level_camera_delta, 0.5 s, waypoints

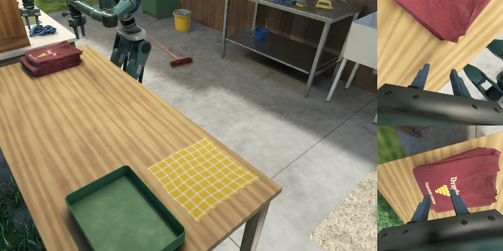R -1039 680 1910, -3 99 -15, 76 11 64, 45. L -711 711 1841, -2 100 -1, 41 2 91, 48. Base. Camera 926, 0 62 78, 100 0 0

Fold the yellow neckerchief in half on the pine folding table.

R527485535517499499510 L517497427501548497507 B500500500
